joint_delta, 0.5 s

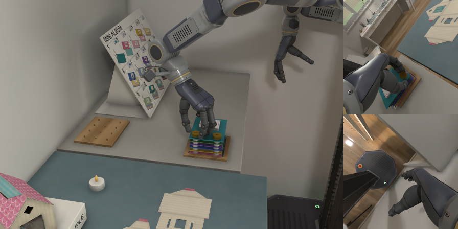R joints 2 -45 -4 143 2 -101 0, 103 -169 878, -65 4 -76, 76 7 -64, 96, tips 15 -12 123, 21 106 124, 4 106 125, -13 107 122, -28 104 102. L joints 38 91 -129 73 -73 91 4, 402 334 871, -2 1 -100, 91 -42 -2, 30, tips 16 -25 124, 24 -70 125, 6 -71 125, -10 -40 62, -21 -39 56. Torso joints 625. Base. Camera 273 1249 1401, 19 -87 -46, -98 -21 0

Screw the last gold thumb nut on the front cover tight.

R500500501500500500500500 L526485522444575519586501t500500500i500501500m499501500r500500503l500500503 B500500500
